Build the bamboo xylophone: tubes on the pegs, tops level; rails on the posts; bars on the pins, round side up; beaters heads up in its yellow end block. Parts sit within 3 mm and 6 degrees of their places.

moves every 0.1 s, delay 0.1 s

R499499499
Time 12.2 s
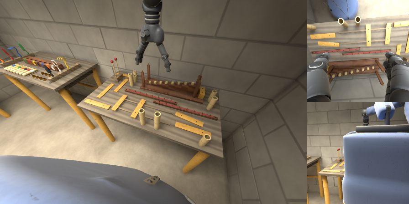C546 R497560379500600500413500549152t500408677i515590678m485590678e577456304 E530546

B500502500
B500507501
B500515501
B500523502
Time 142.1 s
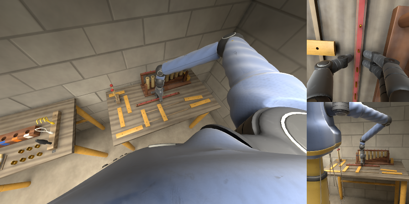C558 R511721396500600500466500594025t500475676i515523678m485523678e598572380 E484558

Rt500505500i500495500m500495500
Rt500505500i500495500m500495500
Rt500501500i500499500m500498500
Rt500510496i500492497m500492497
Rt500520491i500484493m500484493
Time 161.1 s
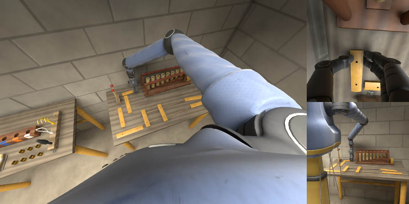C558 R446721426499600501534501406028t500477674i515528677m485529678e526570386 E484558

Rt500481503i500507501
Rt500482503i500505501
Rt500489502
Rt500497501
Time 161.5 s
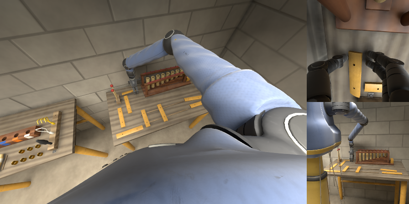C558 R447722426500600500534500406055t500456677i515534678m485535678e525571385 E484558

Rt500505500m500501501
Rt500505499i500498500m500498500
Rt500511498i500493499m500493499
Rt500515497i500490498m500489498
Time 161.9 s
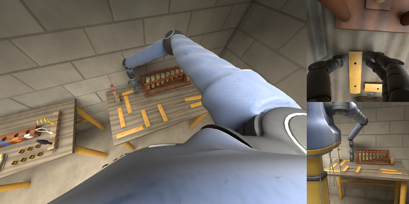C558 R447722425500600500534500406049t500461676i515533678m485533678e525571385 E484558

R499497499t500502500i500503500m500503500
R499493499t500497501m500506501
R499486498t500493501i500508501m500508501
R497479496t500497501
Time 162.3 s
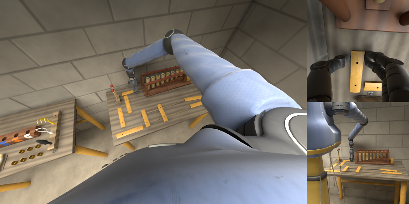C558 R447720425500600500534500406048t500464676i515535678m485534678e526569386 E484558

R491473492i500501500m500501500
R482471486
R476473481
R473478479
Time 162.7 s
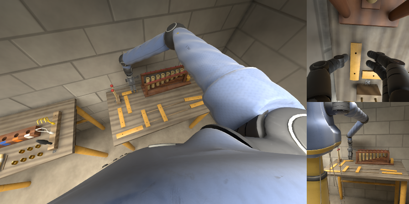C558 R440709420500600500534500406050t500463677i515536678m485536678e525562387 E484558

R477486481
R484492486
R491495492
hold
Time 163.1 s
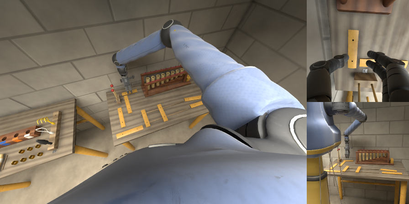C558 R433705415500600500534500406050t500463677i515536678m485536678e521560386 E484558

hold
hold
R499499498
hold
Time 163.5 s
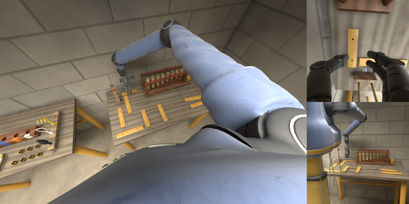C558 R433705415500600500534500406050t500463677i515536678m485536678e521560386 E484558

hold
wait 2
Rt500497501i500503501m500503501
Rt500488503i500514504m500514504
R499499498t500468504i500535504m500535504
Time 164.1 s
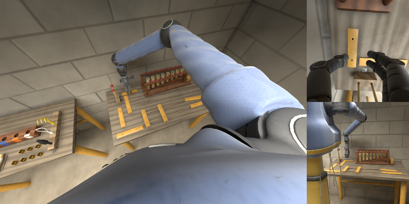C558 R433705415500600500534500406057t500459678i515539679m485539679e521560386 E484558

Rt500453500i500542501m500542501
Rt500460497i500540496m500540496
R500499499t500477497i500524496
Rt500490497i500513497m500513497
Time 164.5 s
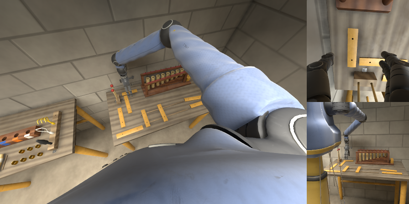C558 R433705414500600500534500406151t500412678i515586679m485586679e521561386 E484558

Rt500495498
Rt500496498
R499499499t500507499i500491500m500491500
R499500499t500512500i500488500m500488500
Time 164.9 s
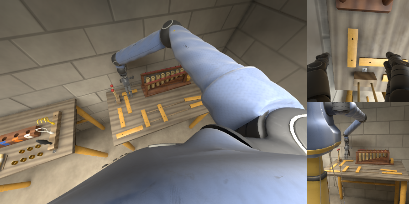C558 R433705415500600500534500406152t500409677i515589678m485589678e521561386 E484558

R499501499t500512500i500489500m500489500
R499502500t500509499i500490499m500490499
R499502500501500500500t500507500i500489500m500489500
R499502500t500506500i500489500m500489500
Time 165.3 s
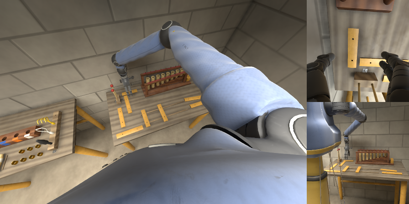C558 R433706415500600500534500406126t500424677i515573678m485573678e520562386 E484558

R500502500t500506500i500489500m500488500
R500503500501500500500t500507500i500489500m500489500
R499503501t500507500i500489500m500489500
R499503501501500501500t500508500i500489500m500488500
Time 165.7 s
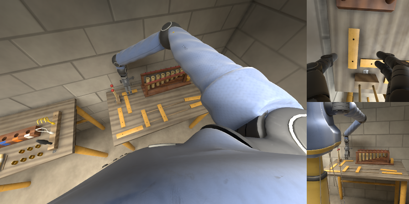C558 R432708416500600501534501406105t500432677i515560678m485560678e520563385 E484558

R499503501t500508500i500488500m500488500
R499503500501500500500t500509500i500488498m500488497
R498503501501500500500t500509500i500488492m500488491
R498503501t500509500i500488486m500488485
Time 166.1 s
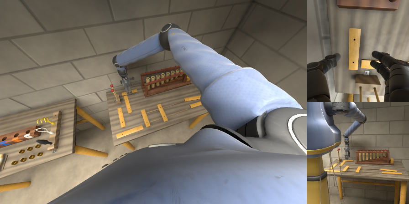C558 R432710416499600502534502406080t500442677i515545676m485544675e520564385 E484558

R499503500501500500500t500509500i500495493m500495493
R499503500t500511494i500496492m500496492
R498504500501500501500t500512490i500497495
R498504501t500512486
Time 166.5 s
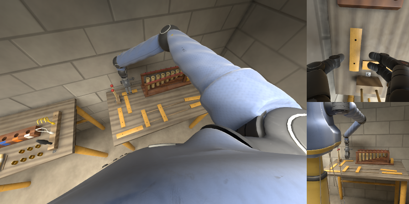C558 R432712417499600503534503406058t500455672i515536664m485536663e519566385 E484558

R499503501501500500500t500508494i500499499m500499499
R499503501t500503502i500496498m500496498e495503497
R499504500501500500500t500498501i500500499m500500499e493504498
R499504500t500501494
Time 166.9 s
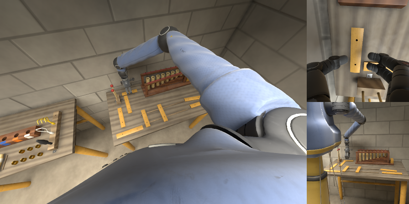C558 R431714418499600504534504406049t500462667i515533661m485533661e518566384 E484558

R499503500501500500500t500502497i500499500m500499500
R499502501t500500497i500501500m500501500
R499503500501500501500t500500498i500501500
R500503500
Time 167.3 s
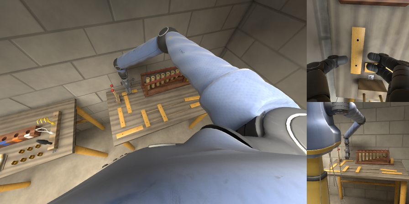C558 R431716419498600505534505406049t500463662i515534661m485534661e518568384 E484558

R500503501501501500500
R499502501
R498502500501500500500
R499501501
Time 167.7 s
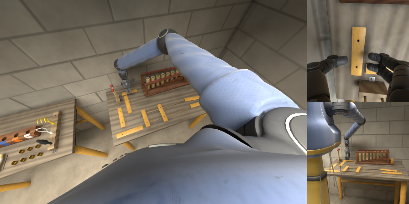C558 R431718419498600506533506406049t500463660i515535661m485535661e517569384 E484558

R499501500501500500500
R500501500
R499501499
hold
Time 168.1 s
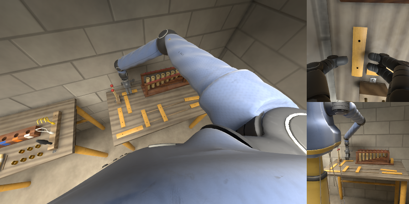C558 R431719420498600507533507406049t500463660i515535661m485535661e517570384 E484558

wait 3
R500498499
R501498500
hold
hold
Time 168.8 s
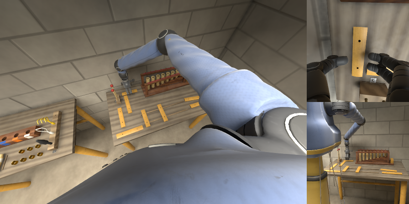C558 R431719420498600507533507406049t500463660i515535661m485535661e517569384 E484558

hold
R500505499t500501499i500499500m500499500
R500512499t500504498i500497499m500497499
R500515499t500502499i500499500m500499500
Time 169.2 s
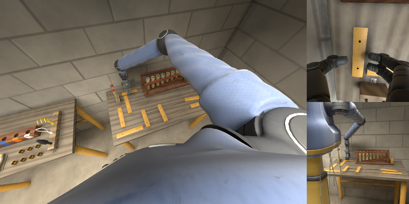C558 R431720421498600507533507406048t500464660i515535661m485535661e516572383 E484558

R500514499t500504499i500497499m500497499
R500511499t500498500i500501500m500500499
R499507499t500502499i500497498m500498499
R499502499t500498500i500501499m500501500
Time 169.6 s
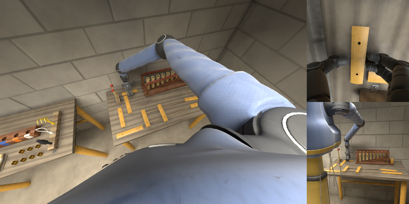C558 R431726421498600507533507406044t500466659i515533661m485533660e515576382 E484558

hold
hold
Rt500507500i500495500m500495500
Rt500503500i500495500
Rt500505500
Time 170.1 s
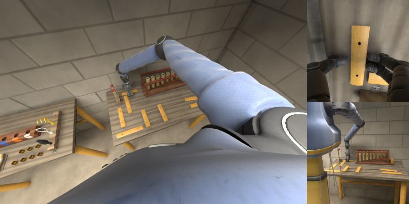C558 R431727421498600507533507406040t500468659i515531660m485531660e515576382 E484558

Rt500504500i500495500m500495500
Rt500499500m500501500
Rt500501499i500499500m500499500
Rt500505497i500496498m500495498
Rt500511495i500493497m500491497
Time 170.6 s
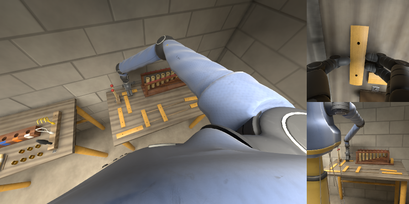C558 R431727421498600507533507406036t500469659i515528660m485528660e515576382 E484558

Rt500511495i500491496m500491496
Rt500512496i500490497m500490497
R500500498
hold
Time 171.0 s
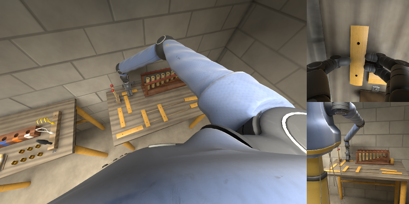C558 R431727421498600507533507406033t500471658i515526659m485526659e515575382 E484558

R500501499500500500500t500512495
R500500499
R500497498
R500494499
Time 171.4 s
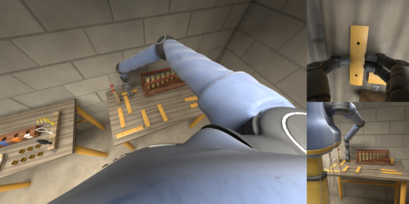C558 R431726421497600507533508406032t500471659i515526659m485526659e516575382 E484558

R499491499
R499485499500501500500
R500478498500502500500
R503470500501504500500
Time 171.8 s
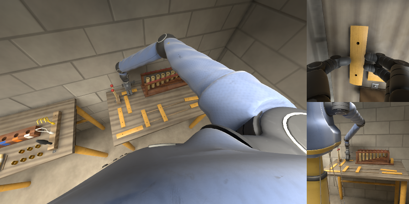C558 R431722420497600507532507406032t500471659i515526659m485526659e518571383 E484558

R506462501501507500500e511477507
R510455502500509500500e515473508
R515450504500511500500e523471508
R522449505500512500500e528471508
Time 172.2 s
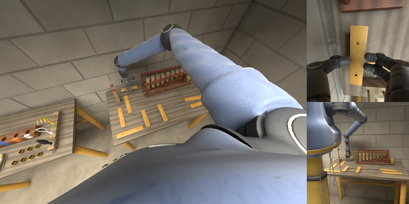C558 R435705422498600509522509403032t500471659i515526659m485526659e527559387 E484558

R527450507500513500500
R531452508500514499500
R533455508500514499500
R535458509500515499500
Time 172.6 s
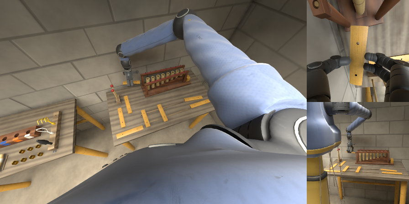C558 R446685425499599510502510401032t500471659i515526659m485526659e542547390 E484558

R538460510500515500500
R542465510500515500500e537480500
R547471511501516499500
R549478512501516499500
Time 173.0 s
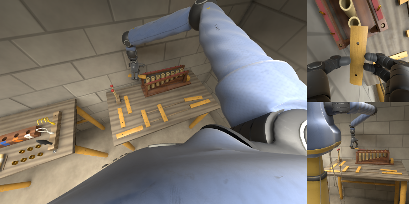C558 R464669429501599511480511403032t500471659i515526659m485526659e559538390 E484558

R550484513500516499500
R552488515500516499500e535497496
R552492514500516499500e534497495
R552495514501516499500e533500494
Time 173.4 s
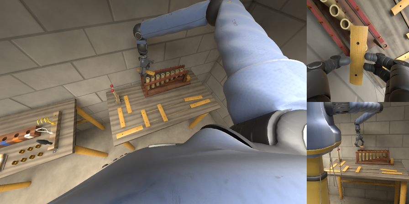C558 R486664436505599511457512410032t500471659i515526659m485526659e576536388 E484558

R553498514501516499500e533503493
R553499515501515499500e530503493
R553500516501515499500
R552501515501515499500
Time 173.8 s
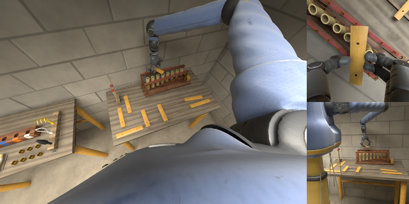C558 R509663443508599511438513423032t500471659i515526659m485526659e591536384 E484558

R553502515501516498500
R553502516501515498500
R551503515501514499500e520505493
R552503515501514499500e521505492
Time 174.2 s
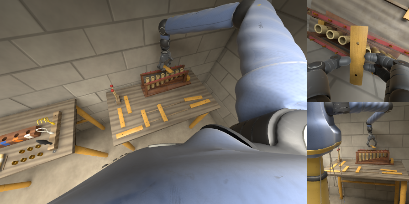C558 R532665450512599509422515439032t500471659i515526659m485526659e602538380 E484558

R552502516501514499500t500513493i500493497m500493498e520506492
R552503515500512499500e517507493
R551502515500512499500e514506494
R546502513501510499500e511506495
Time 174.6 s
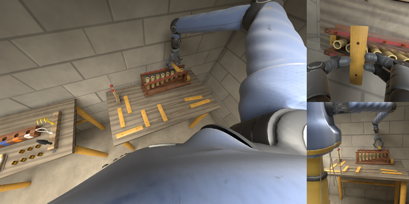C558 R555667457514599507412515455032t500471659i515526659m485526660e611539377 E484558

R541501512501508499500
R530501509501506499500
R521502505
R511504502501501499500
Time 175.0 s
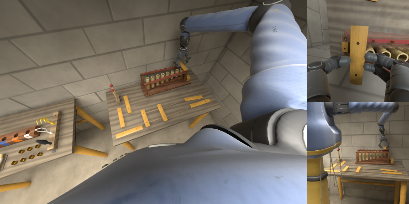C558 R570668462515599506408516466032t500471659i515526659m485526660e615540375 E484558

R503505500
R499505498
R499503498
hold
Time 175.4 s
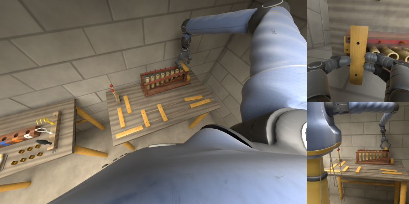C558 R573671463516599506408517466032t500471659i515526659m485526660e615542375 E484558

R499499498
hold
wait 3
R498500498
R498503497
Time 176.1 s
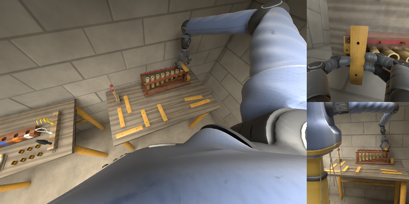C558 R572671463516599506408517466032t500471659i515526659m485526660e615542375 E484558

R498505497
R499505497
R499507498
R499509499
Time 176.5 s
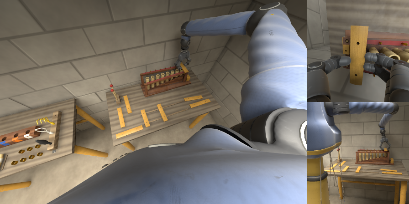C558 R572674462516599506408517466032t500471659i515526659m485526660e614544375 E484558

R499509499
R500505499
R500501498
R499499498
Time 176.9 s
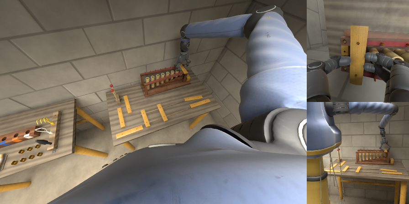C558 R572678462516599506408517466032t500471659i515526659m485526660e614546375 E484558

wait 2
Rt500510494i500494498m500494498
Rt500503498i500498499m500498499
Rt500499500i500501500m500501500
Rt500498500i500502500m500502500
Rt500497500i500504500m500504500
Rt500495500i500505500m500505500
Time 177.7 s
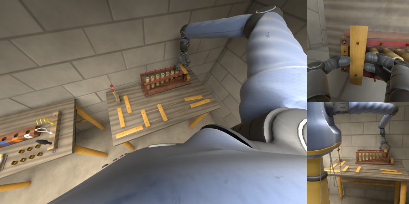C558 R572678462516599506408517466036t500469659i515528659m485528660e613546376 E484558

Rt500495500m500505500
Rt500498500i500503501
hold
hold
hold
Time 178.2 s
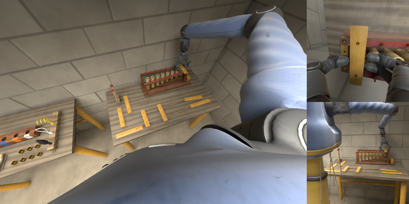C558 R572678462516599506408517466044t500465659i515532660m485532660e614546375 E484558

R500491499t500498502i500503502m500503502
R499484498
R495480493t500498501i500503501e500490499
R490480486
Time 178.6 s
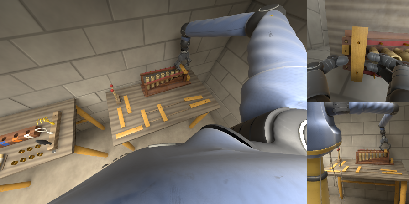C558 R572674461516599506408517466048t500464660i515535662m485535661e615543375 E484558

R481480476
R474483466499500501500
R469486461
R468490458
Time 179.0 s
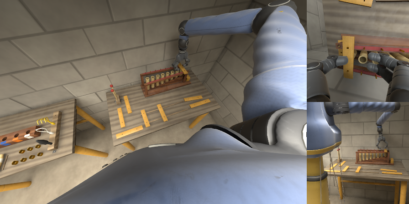C558 R562667449515599507407516466049t500463660i515535662m485535662e619540372 E484558

R466496456e498499501
R466501456499500501500e496500502
R466506457
R467510456
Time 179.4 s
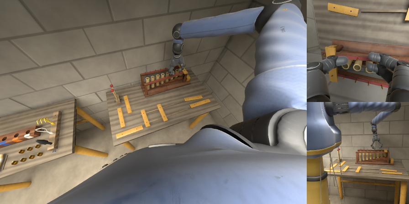C558 R548667431514599507407516466049t500463660i515535662m485535662e619539373 E484558

R468513457499500501500
R469516458
R469518458499500501500
R470519458498500501500e487512507
